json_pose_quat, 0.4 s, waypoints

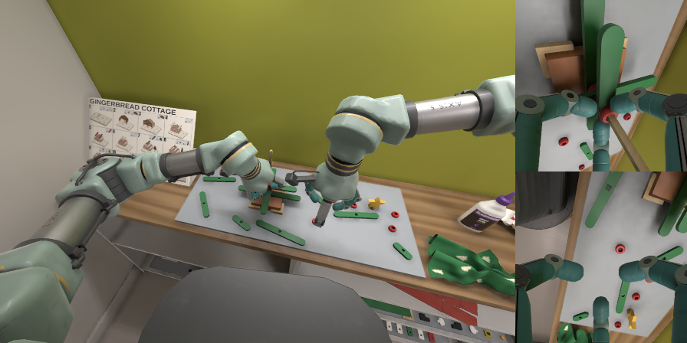R 403 -118 140, 0 0 -100, 93 -36 0, 41, tips 0 -28 132, 24 15 132, -25 14 132. L 515 20 74, 39 -29 -87, 87 42 24, 19, tips 0 19 133, 12 -7 131, -16 -9 133. Base. Camera 106 8 567, 69 7 -72, 11 -99 0
{"right": {"position": [0.403, -0.118, 0.140], "rotation": [0.000, 0.824, 0.566, 0.002], "gripper": 0.041, "thumb": [0.000, -0.028, 0.132], "index": [0.024, 0.015, 0.132], "middle": [-0.025, 0.014, 0.132]}, "left": {"position": [0.515, 0.020, 0.074], "rotation": [0.250, 0.537, 0.805, -0.015], "gripper": 0.019, "thumb": [0.000, 0.019, 0.133], "index": [0.012, -0.007, 0.131], "middle": [-0.016, -0.009, 0.133]}, "base": [0.000, 0.000, 0.000]}

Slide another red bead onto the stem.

{"right": {"position": [0.390, -0.083, 0.080], "gripper": 0.040, "middle": [-0.024, 0.014, 0.132]}, "left": {"position": [0.507, 0.027, 0.083], "rotation": [0.249, 0.538, 0.806, -0.016], "gripper": 0.040, "thumb": [0.000, 0.031, 0.133], "index": [0.023, -0.014, 0.131], "middle": [-0.026, -0.015, 0.132]}}
